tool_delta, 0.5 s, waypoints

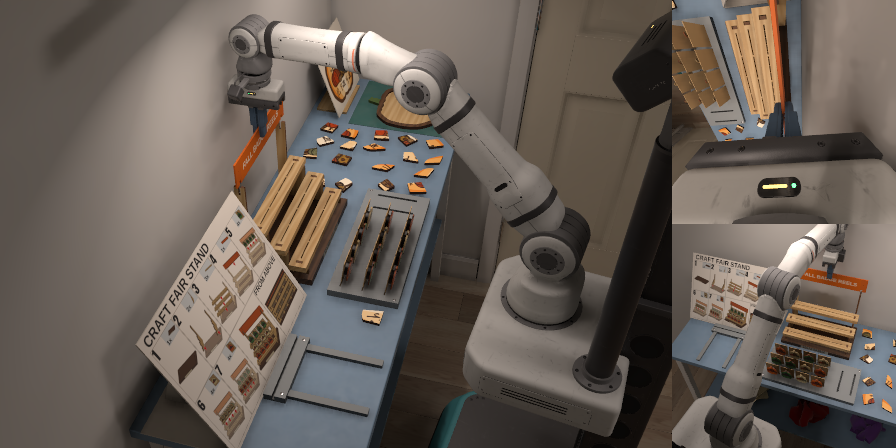R -172 937 1407, 1 100 1, -96 0 27, 3. Camera 2010, 0 65 76, 100 1 0

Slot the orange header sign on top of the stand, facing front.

R500502516500500500497
